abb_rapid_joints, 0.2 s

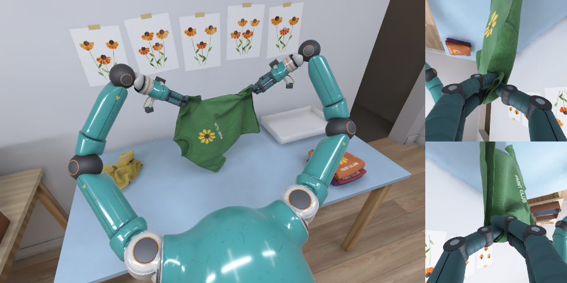R joints 133 89 -45 75 125 -95 -111, 524 -277 456, 39 68 -63, -87 49 -1, 0, tips 0 1 140, 12 0 142, -12 8 146. L joints 138 59 -41 82 -68 85 91, 512 16 470, 27 -74 -61, 94 34 -1, 0, tips 0 3 140, 12 -7 144, -12 -8 145. Torso joints 324. Base. Camera -246 116 843, 77 -20 -60, -30 -95 -6
T_ROB_R: MoveAbsJ [133.3,88.7,-45.4,75.3,125.4,-95.2,-111.4], vmax, fine, tool0;
T_ROB_R: g_MoveTo 0.0;
T_ROB_R: Set_thumb [0.0,0.6,139.6];
T_ROB_R: Set_index [11.5,0.2,142.4];
T_ROB_R: Set_middle [-11.5,7.8,146.1];
T_ROB_L: MoveAbsJ [138.0,59.2,-41.3,82.2,-67.7,84.9,90.8], vmax, fine, tool0;
T_ROB_L: g_MoveTo 0.0;
T_ROB_L: Set_thumb [0.0,3.0,140.4];
T_ROB_L: Set_index [11.5,-6.5,144.3];
T_ROB_L: Set_middle [-11.5,-7.6,144.6];
Set_torso [323.7];
Set_base [0.0,0.0,0.0];

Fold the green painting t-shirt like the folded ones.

T_ROB_R: MoveAbsJ [131.9,87.7,-44.7,73.0,127.8,-98.1,-116.3], vmax, fine, tool0;
T_ROB_R: Set_thumb [0.0,19.7,126.5];
T_ROB_R: Set_index [11.5,-13.9,133.5];
T_ROB_R: Set_middle [-11.5,-15.9,132.8];
T_ROB_L: MoveAbsJ [138.7,58.5,-40.8,78.0,-66.8,86.7,86.7], vmax, fine, tool0;
T_ROB_L: Set_thumb [0.0,-17.0,127.4];
T_ROB_L: Set_index [11.5,12.9,133.8];
T_ROB_L: Set_middle [-11.5,12.6,133.3];
Set_base [0.1,0.1,0.0];
